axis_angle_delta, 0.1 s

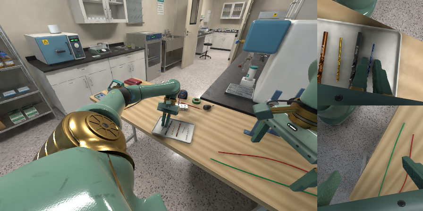R 447 96 228, 0 0 -100, 43 90 0, 110. L 388 505 19, -37 -27 -89, -59 81 0, 10. Camera 123 78 503, 38 72 -57, 88 -47 0

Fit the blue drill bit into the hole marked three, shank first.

right position: 0.0 0.0 0.0
left position: 0.0 -0.1 -0.1; rotation: 0.83 -0.41 -0.39 0.2; gripper: 1.0
